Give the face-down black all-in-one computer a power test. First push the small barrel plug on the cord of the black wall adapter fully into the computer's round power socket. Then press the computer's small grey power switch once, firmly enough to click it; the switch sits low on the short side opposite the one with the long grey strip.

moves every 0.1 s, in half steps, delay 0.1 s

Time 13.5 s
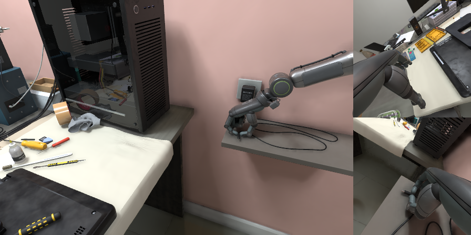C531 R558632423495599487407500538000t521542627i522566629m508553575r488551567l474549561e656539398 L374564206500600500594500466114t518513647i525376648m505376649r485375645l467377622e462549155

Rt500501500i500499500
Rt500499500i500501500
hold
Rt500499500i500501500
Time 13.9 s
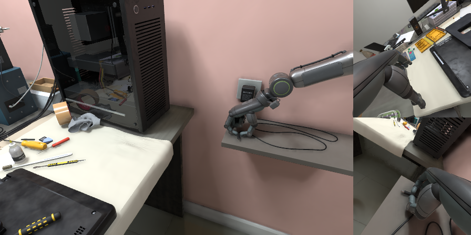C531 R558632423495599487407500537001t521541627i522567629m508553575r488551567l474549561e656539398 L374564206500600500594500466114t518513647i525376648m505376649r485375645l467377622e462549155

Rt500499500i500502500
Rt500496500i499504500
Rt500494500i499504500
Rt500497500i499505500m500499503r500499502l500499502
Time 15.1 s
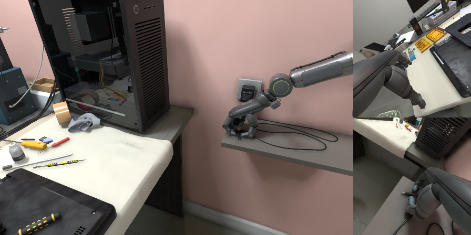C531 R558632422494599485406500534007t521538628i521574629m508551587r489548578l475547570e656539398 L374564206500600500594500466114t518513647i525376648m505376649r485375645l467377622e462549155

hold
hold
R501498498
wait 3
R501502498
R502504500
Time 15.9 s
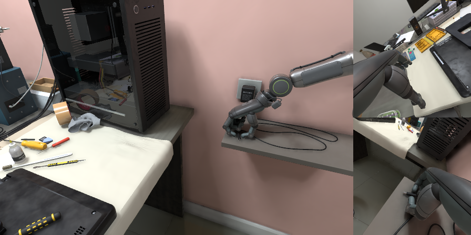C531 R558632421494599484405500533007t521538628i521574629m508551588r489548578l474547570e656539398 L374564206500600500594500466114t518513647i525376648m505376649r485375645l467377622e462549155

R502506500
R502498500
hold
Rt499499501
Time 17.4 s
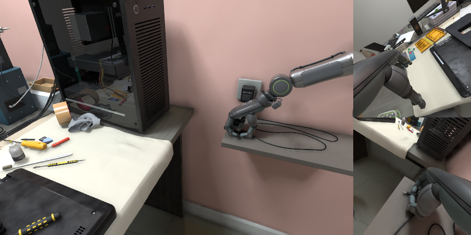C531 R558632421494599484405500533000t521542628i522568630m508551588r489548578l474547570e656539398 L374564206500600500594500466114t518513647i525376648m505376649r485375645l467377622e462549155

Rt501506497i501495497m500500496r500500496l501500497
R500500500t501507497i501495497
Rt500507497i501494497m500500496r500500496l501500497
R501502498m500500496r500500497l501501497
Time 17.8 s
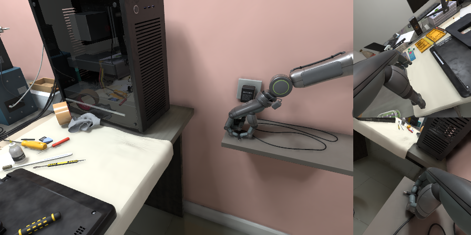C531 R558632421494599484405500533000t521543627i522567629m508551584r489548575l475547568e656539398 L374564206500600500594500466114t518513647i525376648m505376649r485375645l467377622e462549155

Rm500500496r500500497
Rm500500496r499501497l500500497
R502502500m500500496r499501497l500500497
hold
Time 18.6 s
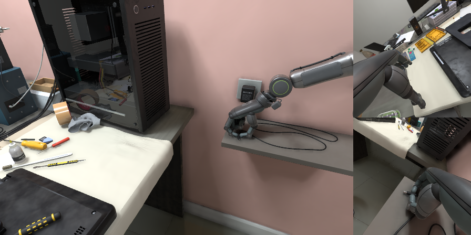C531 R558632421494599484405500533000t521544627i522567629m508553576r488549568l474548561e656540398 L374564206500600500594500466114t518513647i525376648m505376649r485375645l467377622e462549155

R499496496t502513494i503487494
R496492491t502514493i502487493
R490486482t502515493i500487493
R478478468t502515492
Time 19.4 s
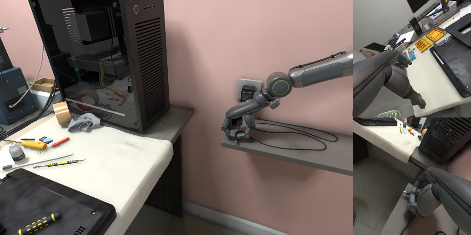C531 R552628414494599484405500532000t521544627i522566629m508553575r488551567l474549561e656541397 L374564206500600500594500466114t518513647i525376648m505376649r485375645l467377622e462549155

R397454436498496500500
R389458437
R383460439500496500500
R381464439500496500500
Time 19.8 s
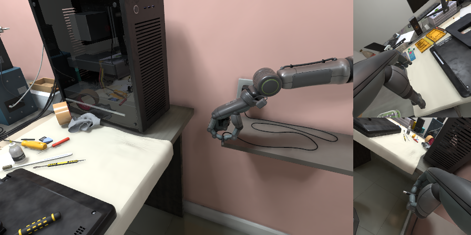C531 R534620402495598483405500531000t521544627i522566630m508553575r488551567l474549561e644557395 L374564206500600500594500466114t518513647i525376648m505376649r485375645l467377622e462549155

R379466440500496500500
R377472438500496500500
R377476438500494500500
R377480438
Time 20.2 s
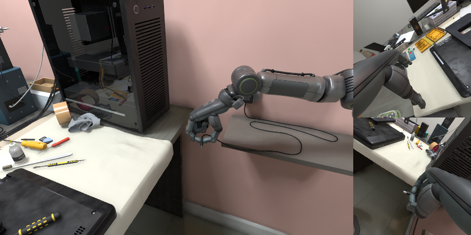C531 R513615392495599484404500529000t521544627i522566630m508553575r488551567l474549561e622576388 L374564206500600500594500466114t518513647i525376648m505376649r485375645l467377622e462549155

R377484438498496500500
R375488439498496500500
R377494438500496500500
R377498438500494502500
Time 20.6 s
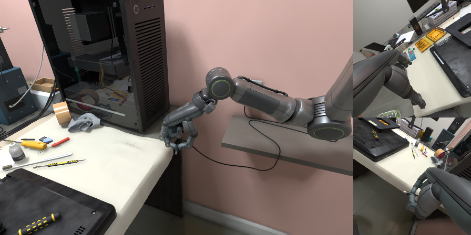C531 R495613384496598483404500527000t521544627i522566630m508553575r488551567l474549561e603588379 L374564206500600500594500466114t518513647i525376648m505376649r485375645l467377622e462549155

R377502438
R377508440500496500500
R378514442500496500500
R384524449
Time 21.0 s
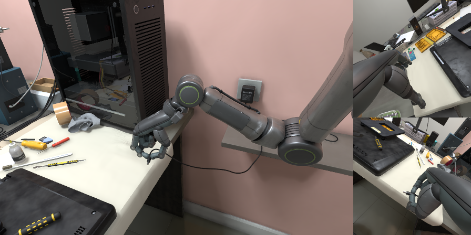C531 R472614372496598483403501524000t521544627i522566630m508553575r488551567l474549561e573596361 L374564206500600500594500466114t518513647i525376648m505376649r485375645l467377622e462549155

R389534456
R405540469500498502500
R421540479
R444534490
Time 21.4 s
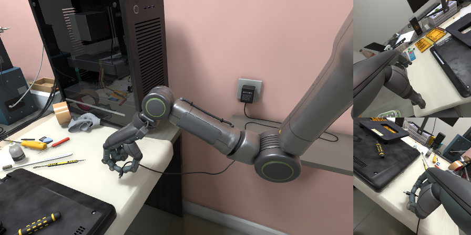C531 R454620365497598482402501522000t521544627i522566630m508553575r488551567l474549561e557595352 L374564205500600500594500466114t518513647i525376648m505376649r485375645l467377622e462549155

R464524496
R484514500
hold
R500502502
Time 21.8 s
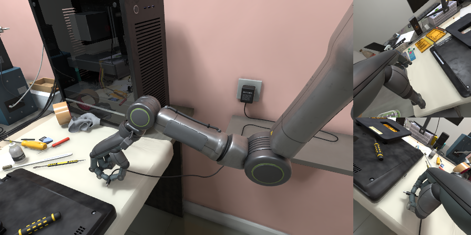C531 R447624364497598482402501522000t521544627i522566630m508553575r488551567l474549561e554595351 L374564206500600500594500466114t518513647i525376648m505376649r485375645l467377622e462549155

hold
hold
hold
hold
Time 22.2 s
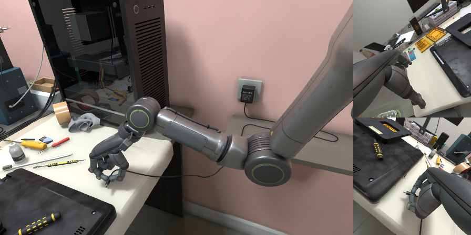C531 R447624364496598483402500522000t521544627i522566630m508553575r488551567l474549561e554595351 L374564205500600500594500466114t518513647i525376648m505376649r485375645l467377622e462549155

hold
R505498503
hold
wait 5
R500500498500506500500
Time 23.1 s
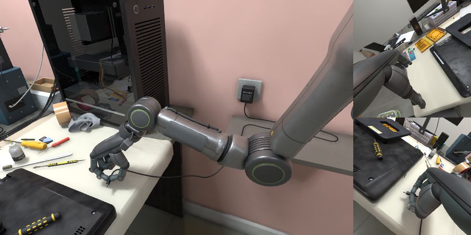C531 R447624364496598483402500522000t521544627i522566630m508553575r488551567l474549561e554595351 L374564206500600500594500466114t518513647i525376648m505376649r485375645l467377622e462549155

R499504496500512500500
R495510489499522502500
R492514483497532503500
R491518478497538503500
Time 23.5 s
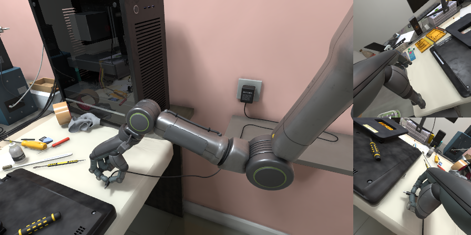C531 R446626363494598482405500532000t521544627i522566630m508553575r488551567l474549561e554596346 L374564206500600500594500466114t518513647i525376648m505376649r485375645l467377622e462549155

R488520476496540501500t502514493i503486491
R490520476496536501500
R491516478498528500500
R494512483
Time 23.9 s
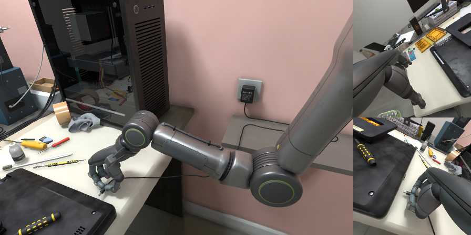C531 R444628359490598482413500549000t521544628i522566630m508553575r488551567l474549561e554596338 L374564205500600500594500466114t518513647i525376648m505376649r485375645l467377622e462549155

R497508488
R499504494
hold
hold
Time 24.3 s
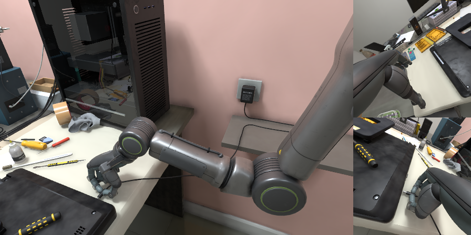C531 R443630357489598482416500554000t521544628i522566630m508553575r488551567l474549561e553596333 L374564206500600500594500466114t518513647i525376648m505376649r485375645l467377622e462549155

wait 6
R502498500
R501498498499502502500
R501498494
R498498490
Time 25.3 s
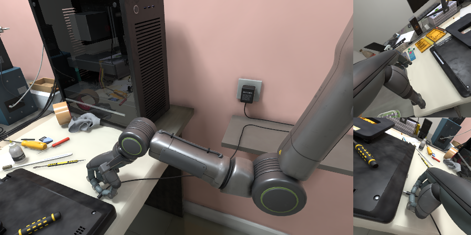C531 R443630357488598482416500554000t521544628i522566630m508553575r488551567l474549561e553596332 L374564206500600500594500466114t518513647i525376648m505376649r485375645l467377622e462549155

R497498488
R495498489
R495498487
R495498487
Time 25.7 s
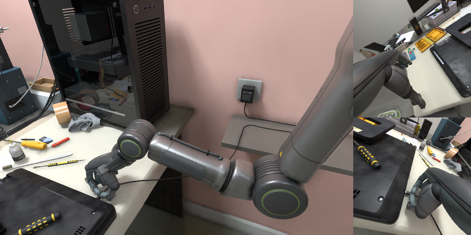C531 R442630355488598482416500554000t521544628i522566630m508553575r488551567l474549561e552596330 L374564205500600500594500466114t518513647i525376648m505376649r485375645l467377622e462549155

R497498488
R497498488
R502498501
hold
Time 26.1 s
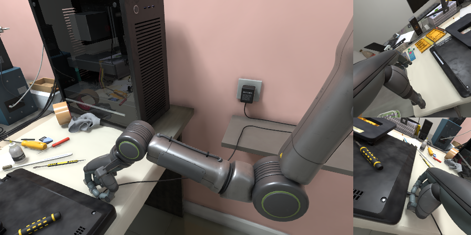C531 R442630354488598482416500554000t520544627i522566630m508553575r488551567l474549561e552596329 L374564206500600500594500466114t518513647i525376648m505376649r485375645l467377622e462549155

hold
L502498500
hold
hold
R502498500
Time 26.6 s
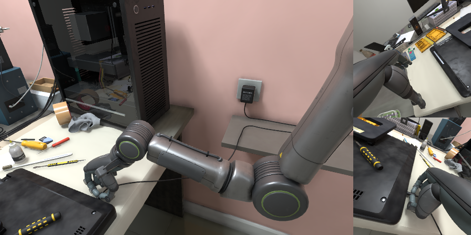C531 R442630354488598482416500554000t520544627i522566630m508553575r488551567l474549561e552596330 L374564205500600500594500466114t518513647i525376648m505376649r485375645l467377622e462549155

R502498501
R503498505
R504498507
R506498509
R507498511 L504496501
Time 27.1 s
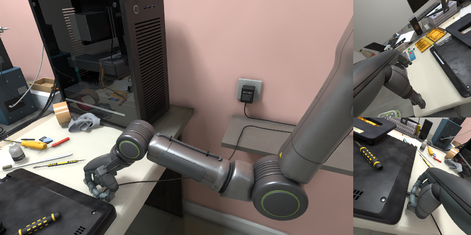C531 R442630354488598481416500554000t521544628i522566630m508553575r488551567l474549561e552596330 L374564205500600500594500466114t518513647i525376648m505376649r485375645l467377622e462549155

R507498513
R509498514 L504496501
R502498501
hold
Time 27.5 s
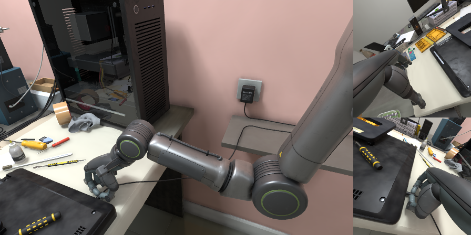C531 R442630355488597481416500554000t522544628i522566630m508553575r488551567l474549561e552596331 L374564205500600500594500466114t518513647i525376648m505376649r485375645l467377622e462549155

R502498500500500500500
hold
L502498501
R503498503
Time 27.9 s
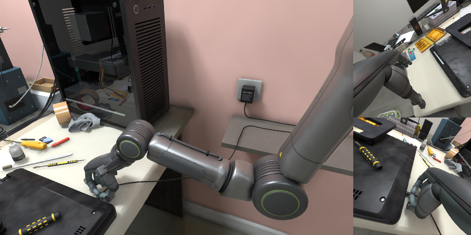C531 R442630354488598482416500554000t522544628i522566630m508553575r488551567l474549561e552596330 L374564206500600500594500466114t518513647i525376648m505376649r485375645l467377622e462549155

Rt501509496i502491494
Rt500501499i500498499
Rt500499500i500501500
hold
R504498501t500499500i500501500
Ri500501500
Rt500496500i499504500
Rt500493500i499510499m500499505r500498503l501498503
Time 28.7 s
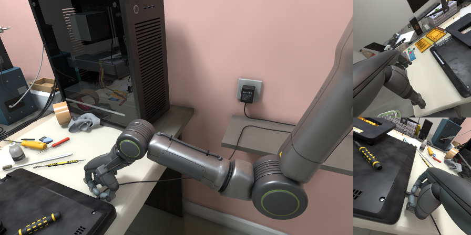C531 R442630355488598482416500554002t522541628i522568630m508553575r488551567l474549561e552596331 L374564206500600500594500466114t518513647i525376648m505376649r485375645l467377622e462549155

Rt500495500i499508499m500498508r500498507l501498506
Rt499498500i499504500m500498509r500500505l501498506
Rm499500507r500499503l500499502
R503492503m499501505r500500502l500500502
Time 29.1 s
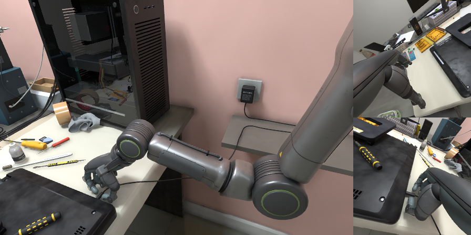C531 R442630355488598482416500554010t521536628i521577630m508551585r489549573l475547567e552596330 L374564206500600500594500466114t518513647i525376648m505376649r485375645l467377622e462549155

R501484506i500499500m500500503r499500502l500500502
R498472511500498498500m500500502r499501504
R490468519497496497500r500500502l500500502
R474466529492492492500r500500502l501500502
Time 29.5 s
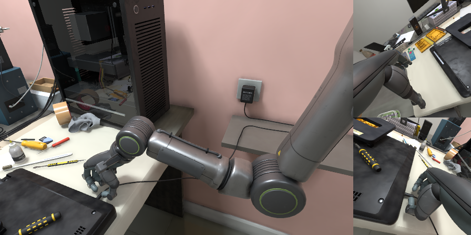C531 R441627356489598481415501553010t521536628i521576630m507551588r488549577l474547569e551595333 L374564206500600500594500466114t518513647i525376648m505376649r485375645l467377622e462549155

R458472540487486487500r500499501
R443474548484482483500r500499501
R441480548486482483500r500499501l500500501
R452484540489486486500
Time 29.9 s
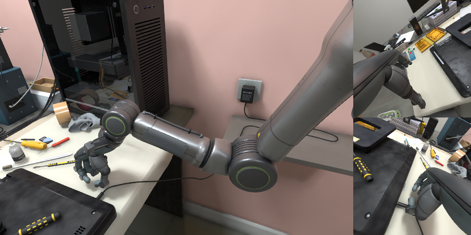C531 R435623361498597474412510546010t521536628i521576630m507551588r488548578l475547570e542592345 L374564206500600500594500466114t518513647i525376648m505376649r485375645l467377622e462549155

R467486528491490490500
hold
R496494507
hold
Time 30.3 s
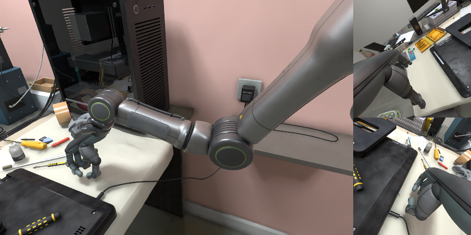C531 R429621365505595470410518541010t521536628i521576630m507551588r488548578l474547571e532585356 L374564206500600500594500466114t518513647i525376648m505376649r485375645l467377622e462549155

hold
hold
Rt502501501i500502501
Rt524513503i499513508m499501515r500499504
R502498500t547533496i498552509m498525549r499505533l500499512
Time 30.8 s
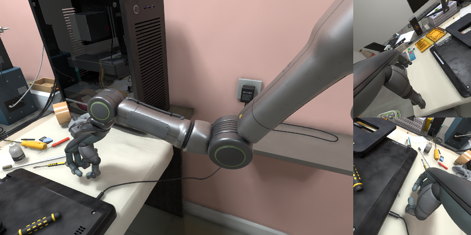C531 R429621365505595470410518541010t523537629i521578631m507551589r488548579l474547571e532585356 L374564206500600500594500466114t518513647i525376648m505376649r485375645l467377622e462549155

Rt551552480i505578493m497584556r494549563l493518544
Rt529562465i508571477m499620517r491611539l480566548
Rt499555464i510538477m500594485r493613498l477592517
Rt486535475i508512489m501542478r498563479l482572486
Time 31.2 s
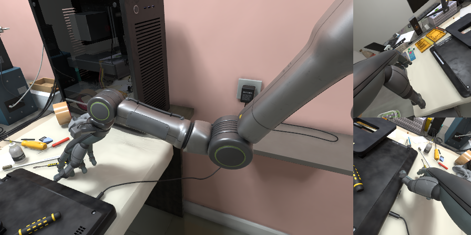C531 R429621365505595470410518541041t580608598i527666620m505668635r479650634l455610624e532585356 L374564206500600500594500466114t518513647i525376648m505376649r485375645l467377622e462549155

Rt491513490i504502498m500509492r500515490l495532481
Rt497496504i495480518m500482511r501494505l500509492
Rt496478514i489443534m499430521r502457520l503487509
Rt485461515i491409529m501389488r506403503l512436516
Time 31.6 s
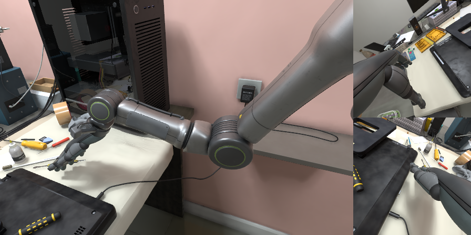C531 R429621365505595470410518541014t567613597i524644638m504646645r480650634l452638608e532585356 L374564206500600500594500466114t518513647i525376648m505376649r485375645l467377622e462549155

Rt470451505i497418511m503406447r507398459l520409484
Rt466455494i500447497m502454443r506438441l517430455
Rt474470492i501480496r502482460l513474454
Rt488487497i500494498
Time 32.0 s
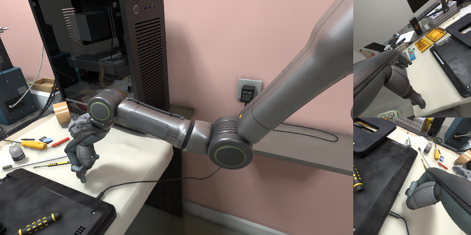C531 R429621365505595470410518541000t532557599i520563650m507552590r488548587l472546578e532585356 L374564206500600500594500466114t518513647i525376648m505376649r485375645l467377622e462549155

Rt496497498i500496499r500500493l501500493
R502500500t498498499i500499500r500501494
R499504496i500499500
R497512488t498499499
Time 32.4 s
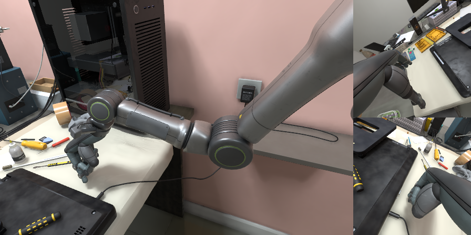C531 R429622365505595470410518541000t526552596i520558649m507551588r488548579l473546571e532585356 L374564206500600500594500466114t518513647i525376648m505376649r485375645l467377622e462549155

R494520481499500502500
R490522476
R491518478
R493510479
